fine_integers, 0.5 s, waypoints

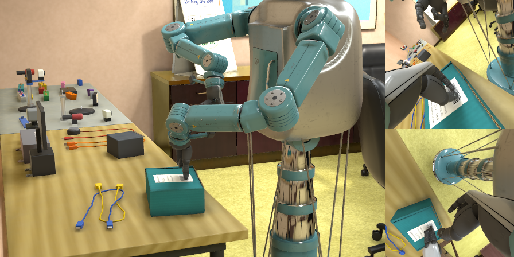R 322 -17 980, 69 49 -54, -65 8 -76, 32, tips 15 14 124, 15 79 125, 7 44 74. L 419 107 869, -5 0 -100, 16 99 -1, 0, tips 16 -35 124, 16 -57 125, 6 -44 74. Base. Camera 889 1803 1416, -27 -93 -23, -96 28 -2
32189,-1711,98005,-16451,13943,-2920,3203,1476,1427,12416,1534,7881,12544,654,4380,7385,41905,10719,86914,-2429,-30870,103,6,1582,-3511,12393,1601,-5659,12506,638,-4374,7404,0,0,0

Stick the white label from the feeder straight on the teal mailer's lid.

32261,-1687,97980,-16456,13947,-2918,3224,1485,1415,12417,1527,7874,12535,658,4364,7337,42041,12974,90171,-2444,-30835,88,231,1558,-2884,12373,1623,-6417,12489,637,-4375,7106,10,-3,-2
